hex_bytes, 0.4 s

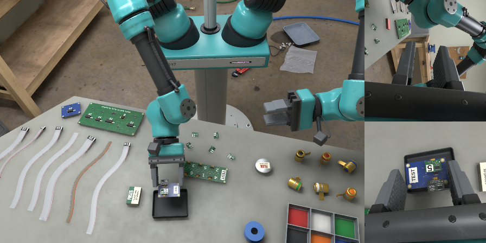R -102 739 361, 1 56 -83, -100 0 -1, 59. L 174 619 481, -100 6 -5, -8 -96 28, 28. Camera 817, -7 79 60, 100 9 0

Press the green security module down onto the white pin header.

7848229C381B7F67EF7977FF800800800800800B39
